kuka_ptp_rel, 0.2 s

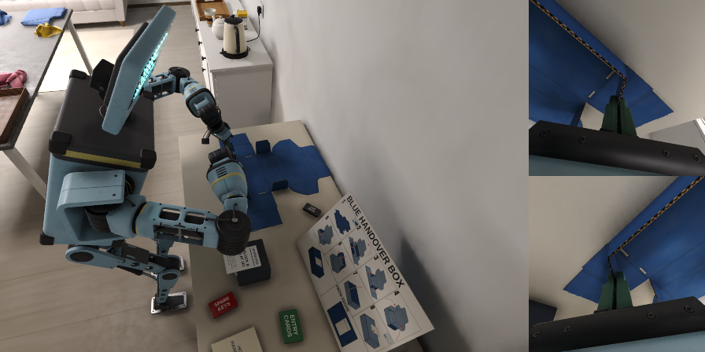R joints 109 26 -93 117 60 -90 119, 461 -72 70, 33 -4 -94, 43 89 11, 2. L joints 97 51 -80 129 56 -92 107, 452 211 70, 32 6 -94, -49 86 -11, 2. Torso joints 387. Base. Camera 335 -793 997, 19 63 -75, 97 -25 3

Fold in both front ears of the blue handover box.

R: PTP_REL {A1 1.66, A2 -1.39, A3 -1.02, A4 -2.98, A5 3.15, A6 2.89, A7 -14.21}
R: GRIP(3.1)
L: PTP_REL {A1 1.97, A2 -1.27, A3 -1.09, A4 -2.45, A5 2.99, A6 1.89, A7 -13.48}
L: GRIP(3.0)
SET_torso({t1 -0.8})
